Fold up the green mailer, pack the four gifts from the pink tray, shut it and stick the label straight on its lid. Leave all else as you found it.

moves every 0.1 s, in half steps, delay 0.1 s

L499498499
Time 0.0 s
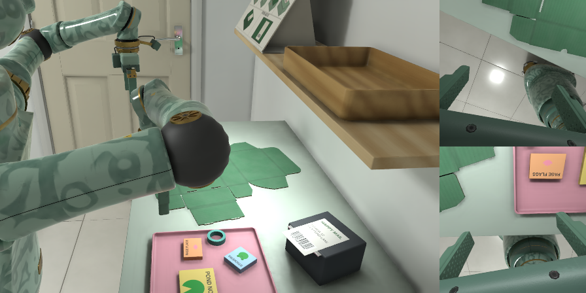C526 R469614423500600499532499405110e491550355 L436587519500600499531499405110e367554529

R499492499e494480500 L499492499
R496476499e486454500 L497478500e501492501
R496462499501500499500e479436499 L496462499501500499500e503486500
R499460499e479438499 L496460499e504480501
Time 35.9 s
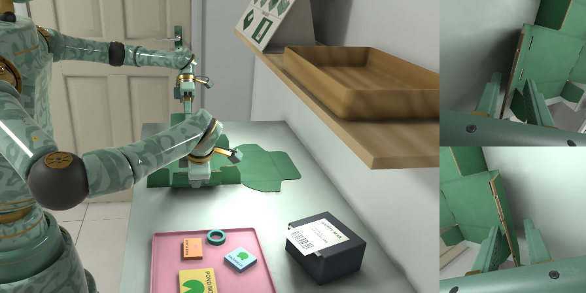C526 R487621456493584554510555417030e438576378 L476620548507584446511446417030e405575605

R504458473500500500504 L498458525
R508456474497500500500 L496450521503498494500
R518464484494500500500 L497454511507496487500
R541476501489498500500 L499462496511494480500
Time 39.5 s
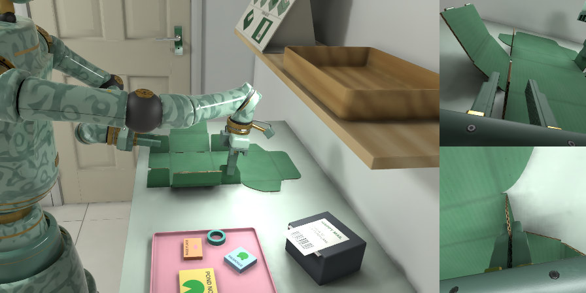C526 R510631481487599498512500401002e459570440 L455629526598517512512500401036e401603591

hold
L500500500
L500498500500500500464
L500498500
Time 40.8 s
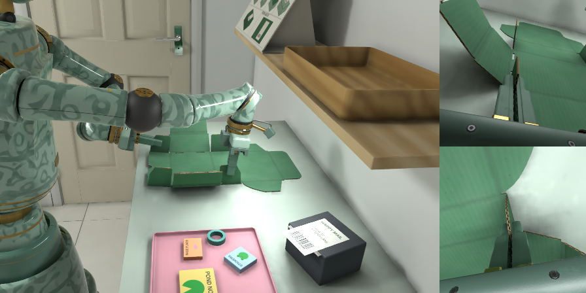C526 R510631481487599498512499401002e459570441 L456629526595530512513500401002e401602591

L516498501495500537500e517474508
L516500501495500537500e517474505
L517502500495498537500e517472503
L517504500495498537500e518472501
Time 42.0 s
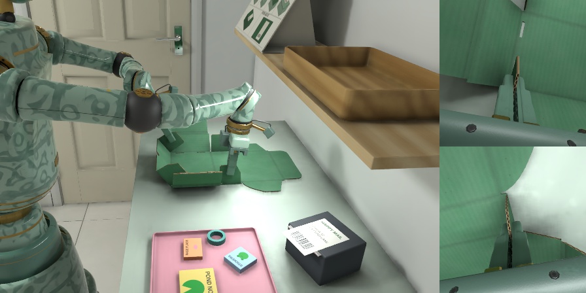C526 R510631481489599497512499401002e459570440 L465628527542590505512500401002e414583592

R489496500505500469500 L516520501496500535500
R487496499505500469500 L514520503496500535500
R487498499505500469500 L513522501498498534500
R487498499504500467500 L511522503498498534500
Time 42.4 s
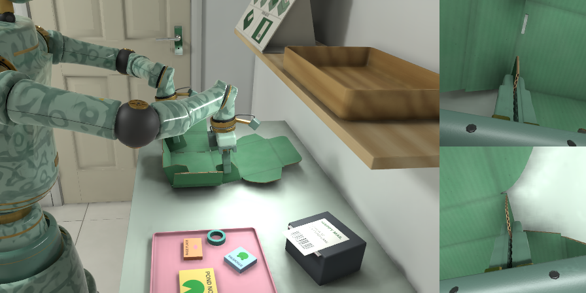C526 R508629481513599501512500401002e459570423 L468629528515599501512499401002e418579588

R487498499504500467500e491500452 L511524503498500534500
R487500499504500467500e491502458 L510524501498500534500
R487502499504500467500e490506462 L509524503498500531500
R486502497505500466500e490512468 L507524501499500530500
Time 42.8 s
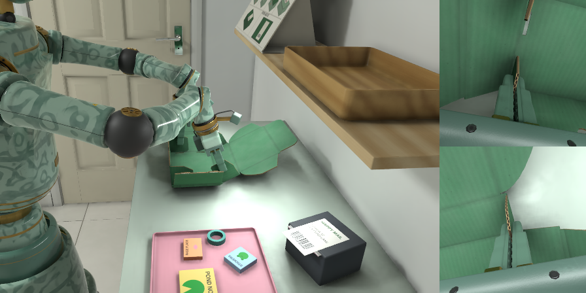C526 R505628481539592504512499401002e458571413 L471631528487599498512499401002e424576580

R487502496504500467500 L504520501500500517500
R487502499504500467500
R487504499504500470500
R487504499504500470500
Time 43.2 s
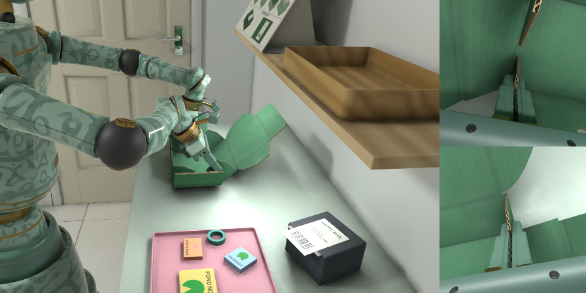C526 R502628480561579507512500401002e456574407 L472631528478598497512499401002e426576574

R487504499504500467500
R489504500504500467500
R489504500504500467500
R489504500504500470500
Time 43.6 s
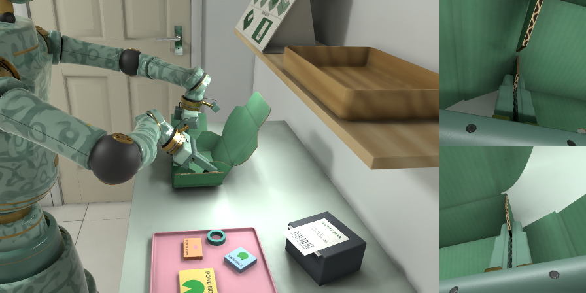C526 R499628480579561509512500401002e453580404 L472631528478597497512499401002e426576574

R492504500502500475500
R493504499503498480500e493516502
R494504500503498483500
R494506500503498480500
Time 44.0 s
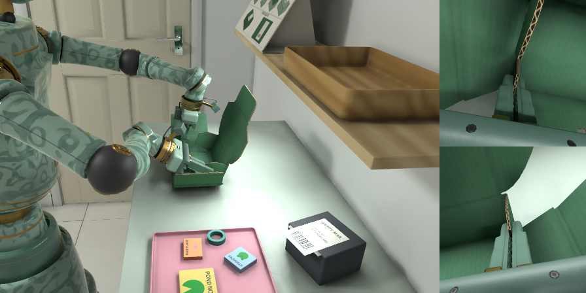C526 R497629480587548510512500401002e451586404 L472631528478597497512499401002e426575574

hold
R496508501503498486500
hold
hold
L499518501501498504528
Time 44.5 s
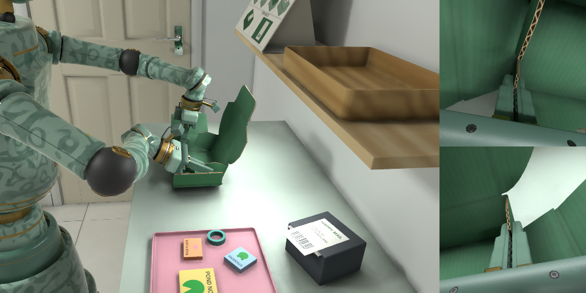C526 R497629479589545510511500401002e450587404 L472631528478598497511499401002e426576574

hold
L499508499
hold
L513496501500500497500
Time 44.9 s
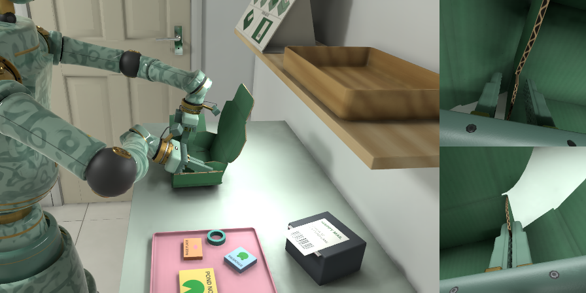C526 R497628480590543511512500401002e450587404 L471634528476597497512500401030e426577573

L535494504501500493500
L550490506501500490500
L552490506500500489500
L552490506500500489500
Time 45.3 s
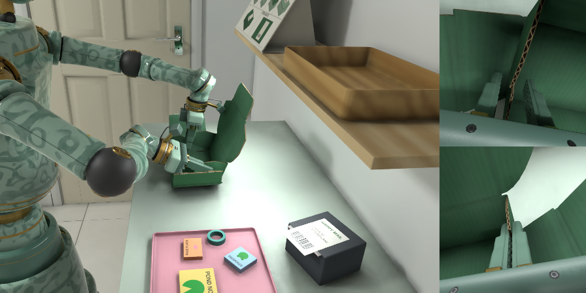C526 R497628480590543511513500401002e450587404 L478632529481598497512500401030e428575570

L550490506501500490500
L535494504503500491500
hold
hold
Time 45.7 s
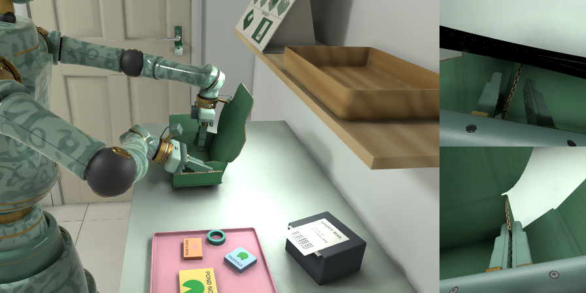C526 R497628480590543511513500401002e450587404 L488631530488599498512500401030e430574563

hold
L501500499500500500470
hold
hold
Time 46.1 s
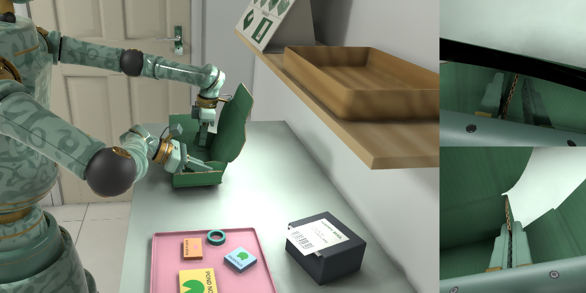C526 R497628480590543511513500401002e450587404 L488631530489599498512500401010e430573563

hold
hold
hold
R499514499501500493514 L499504499503502491500
L496510499504502476500
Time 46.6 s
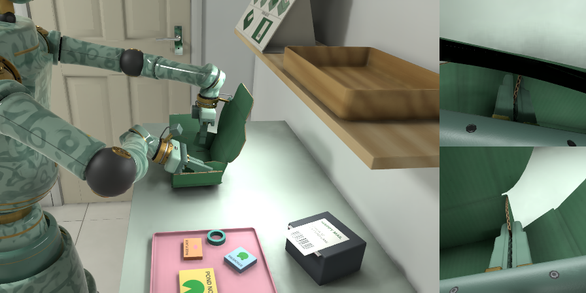C526 R497628480590543511512500401002e450587404 L488630530489599498513499401002e430573563

L491514497504502465500
R496514499 L490514499504502465500
L490514499504502465500
L491512497505500463500
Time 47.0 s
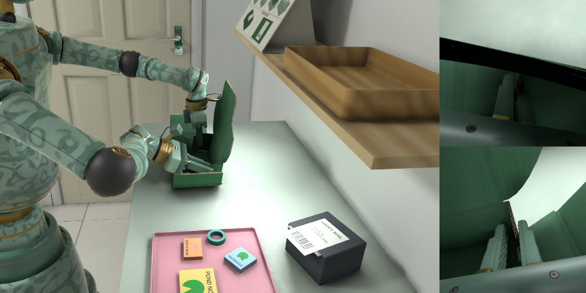C526 R497628480590542512513500401016e450587404 L487633530511599501513499401002e425578576

L494508497504500473500
L497504497503502489500
hold
R500516497500502494484
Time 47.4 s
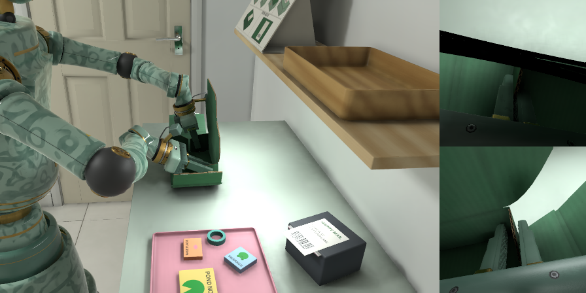C526 R497628480590542512513500401016e450587404 L485634530529596503513499401002e421581582

hold
hold
hold
hold
hold
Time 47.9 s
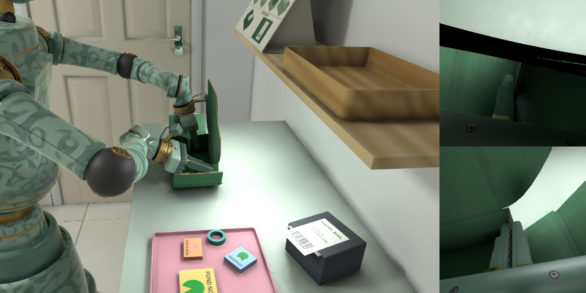C526 R497628480590542511513500401002e450587404 L485634530529596503513499401002e421581582

L500492497501502496524
L500480497500502497520
R497514497 L501460504494504497500
L499446510486506497495
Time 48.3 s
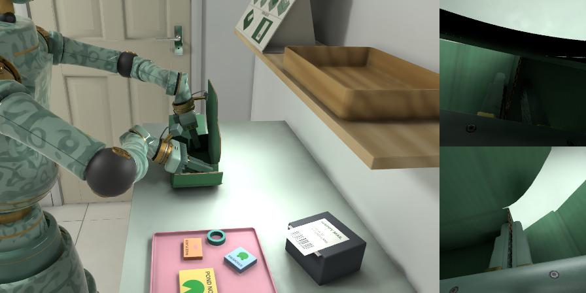C526 R497628480590542511513500401002e450587404 L485631530530595502512498401022e421580583

L496436516480508497500
L495432523477508497497
L492442540475508498500
L492458557475508498497
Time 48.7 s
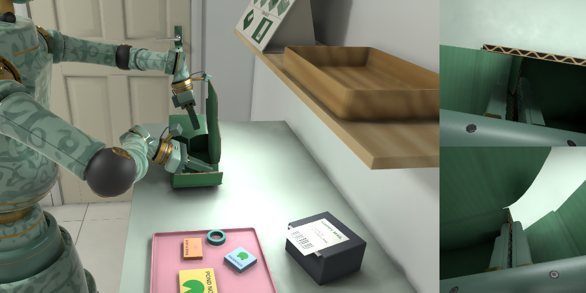C526 R497628480590542511513500401002e450587404 L484617534532594486506483402014e417576592

L493470574473510499500
L493476582472510498503
L491486581470510496500
L491498572467510496504
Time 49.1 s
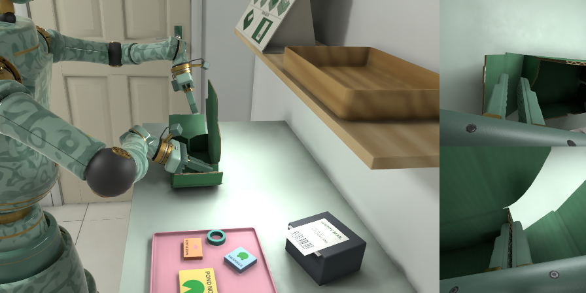C526 R497628480590542511513500401002e450587404 L482610551533587464499462407014e404576605

L494512564467510496500
L495522554470510496505
L499536535472510495500
L503548514473510496503
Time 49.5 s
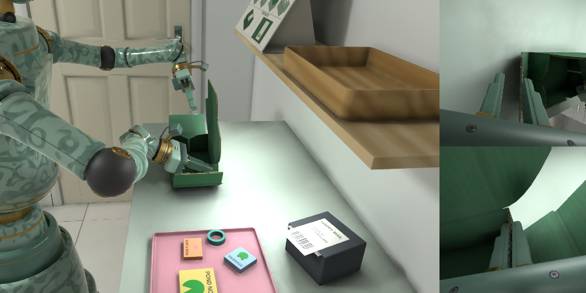C526 R497628480590542511513500401002e450587404 L481613564532574442490441420023e393581611

L506554494476508496500
L507552484480506495500
L504532490489504497500
hold
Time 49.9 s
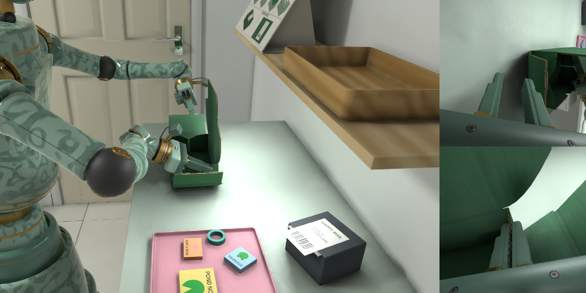C526 R497628480590542511513500401002e450587404 L482624563531562428484429432026e392590608

L501500499
hold
hold
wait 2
L503500500
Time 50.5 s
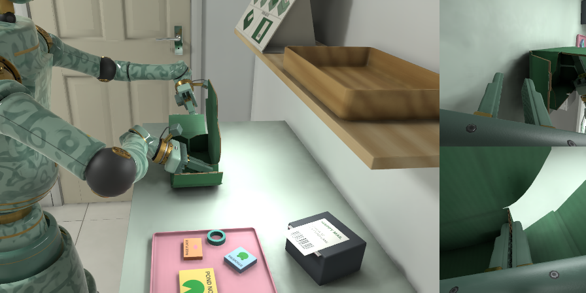C526 R497628480590542511513500401002e450587404 L482624563531562428483429432026e393591607

hold
hold
hold
L495506479494500497508
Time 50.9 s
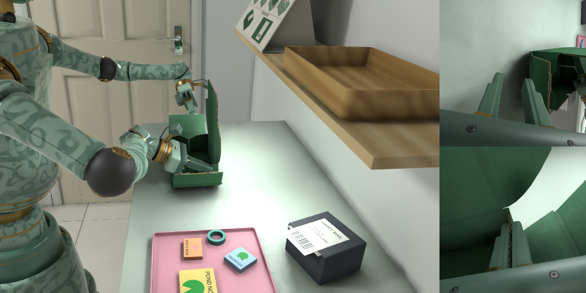C526 R497628480590542511513500401002e450587404 L482624563531562428483429432026e393591607

L494510458490500496530
L496502443489502497500
L501488436489504497516
L502482432490504499500
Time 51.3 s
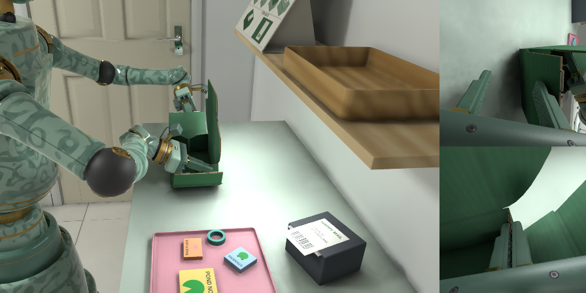C526 R497628480590542511513500401002e450587404 L481625554531556423481424437070e392594605

L505482432
L508486438500500500500
L508490443506498500496
L509492450517494503500
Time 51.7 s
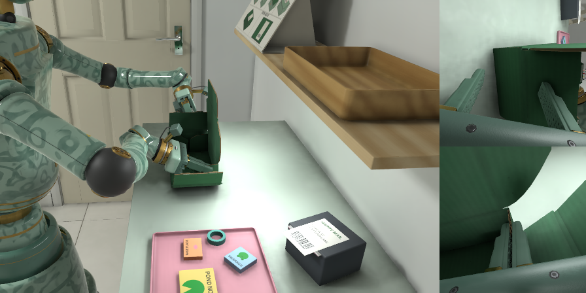C526 R497628480590542512513500401002e450587404 L483621540531554422481423439069e395596602

L511494455527490504492
L511498460533488504500
L511500463533488504496
L511500460534488502500
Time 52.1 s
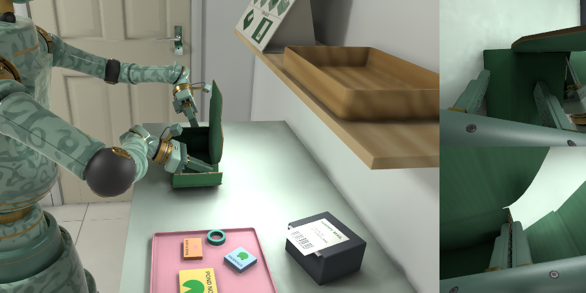C526 R497628480590542511512500401002e450587404 L484620531534570437488437424055e402591600

L512504464534486500500
L510514476531486494500
L505524489531488488500
L503532494530488487500
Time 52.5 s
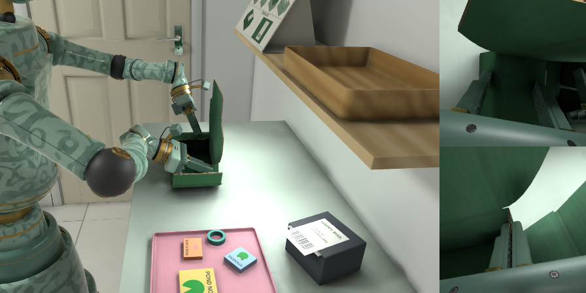C526 R497628480590542510511500401002e450587404 L486622525542581460495458410056e410586595

L506538497528488488493
L506540500527488490500
L503538503525486488485
R497512503500498497500 L501536504524488490500
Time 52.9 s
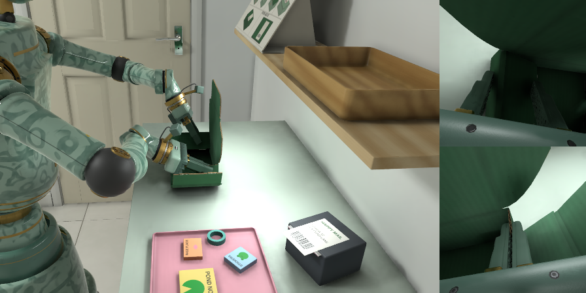C526 R497628479590542510511500401002e450587404 L487627526553583484502480402042e413587591

R499508504500498503500 L499536501520488491490
R501506504500498506500 L500530508520486491490
R500502506500496508500 L497524509520486494490
L497514514511492497500
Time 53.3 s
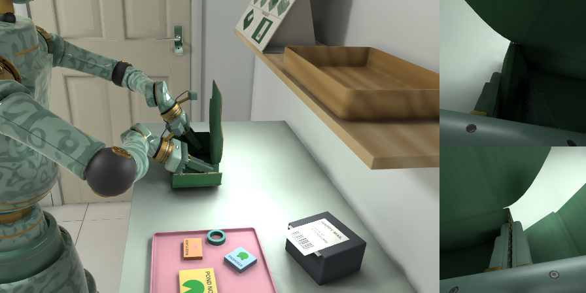C526 R497628479589545510511500401002e450587404 L487632528561579505512497401024e414590587

L497504511503498500490
L499500513
L500500508500498503491
L500500503501498501491
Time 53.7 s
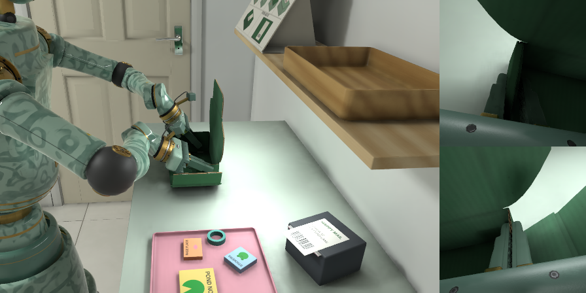C526 R497628480588546511512500401002e451586404 L487632530561579508513500401014e414590587

L499502499501498501493
L500502497501498501494
L501504499503498500495
L501512499503500500495
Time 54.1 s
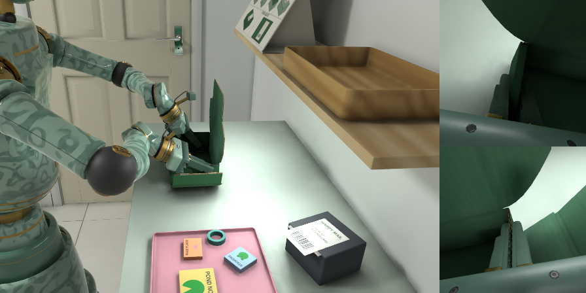C526 R498628480588546511512500401002e451586404 L486632530561579508514499401010e414590587

L500520497500500500497
L500526497
L500532497
L500532497503498503500
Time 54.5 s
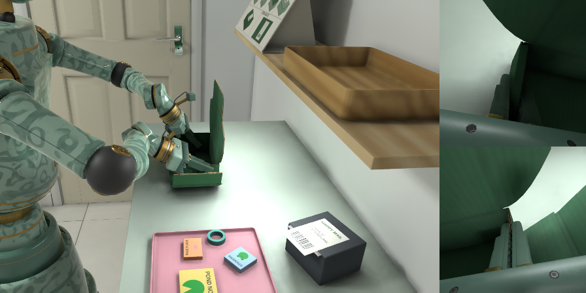C526 R498628480588546510512500401002e451586404 L487633530562578507513499401009e413591587

hold
hold
hold
L500512497501498504504
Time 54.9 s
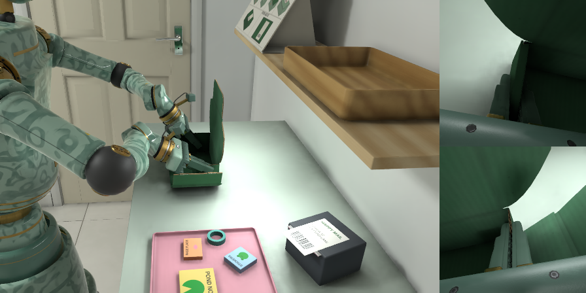C526 R498628480588546510512500401002e451586404 L487633530562578508513499401009e413591587

L500498497
R499504501500498500500 L501492499
R497504500500498497500
hold
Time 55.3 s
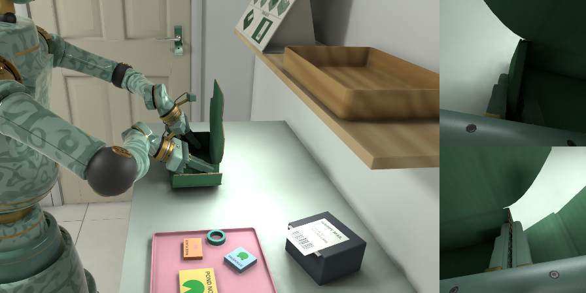C526 R497628480588546511512501401002e450586403 L487633530561579508514500401014e414591586

hold
hold
R497504503 L500498500500500500493
hold
hold
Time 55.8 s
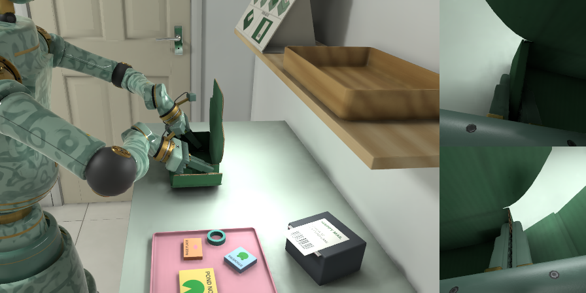C526 R498628480588546511512501401002e450586403 L486633530561579508514500401009e414591586

R497504503
L501498499500498500497
hold
R497504503499500499510
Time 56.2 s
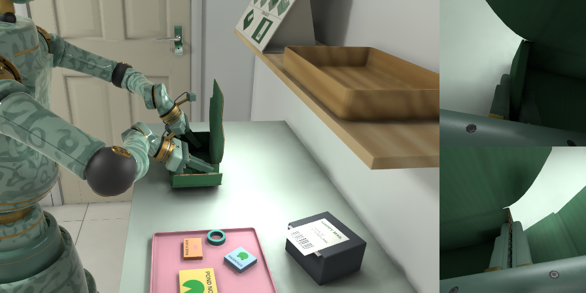C526 R498628480588546511512501401002e450586403 L486633530561579509514500401008e414591586

R497504500500500500500
R497506500e501496501
R501506499
R504508499
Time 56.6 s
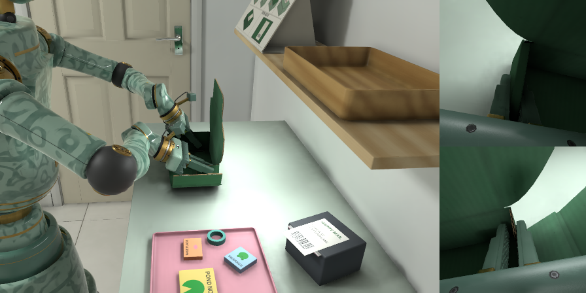C526 R497628480588546511512501401012e451586404 L487633530561579509513501401008e414591586

R507508498
R507508498499500499488
hold
hold
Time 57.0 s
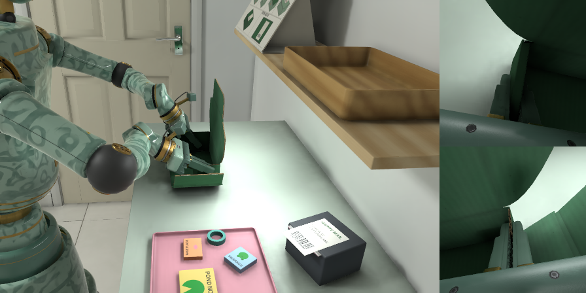C526 R498628480588547511512500401003e451585404 L487633530561579509514501401008e414591586

L500500497
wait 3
R501508499500500497500
hold
hold
R501508501500500497510
hold
